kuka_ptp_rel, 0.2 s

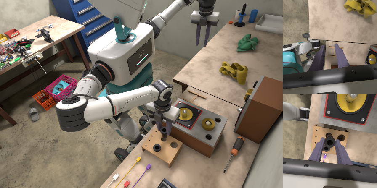R joints 126 46 -123 123 -72 74 157, 372 -196 142, 0 0 -100, 100 -1 0, 36. L joints 138 67 -105 116 -60 108 -31, 335 310 297, 0 0 -100, 99 12 0, 31. Torso joints 269. Base. Camera 607 -576 853, -46 52 -72, 82 55 -12

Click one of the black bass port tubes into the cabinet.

R: PTP_REL {A1 2.24, A2 -3.96, A3 2.63, A4 -7.99, A5 6.02, A6 4.01, A7 -4.33}
R: GRIP(26.2)
L: PTP_REL {A1 0.01, A2 -0.06, A3 0.01, A4 -0.09, A5 0.03, A6 0.04, A7 -0.02}
